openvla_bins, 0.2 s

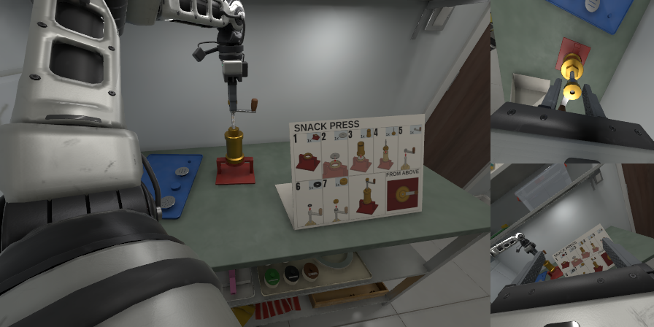R 361 -21 51, 5 -53 85, 95 29 12, 110. L -39 -185 546, 0 81 59, -15 -58 80, 40. Base. Head 50 36. Camera 1231, 0 -81 -59

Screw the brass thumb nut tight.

128 128 128 128 128 128 255 128 128 128 128 125 126 92 128 128 128 128 128
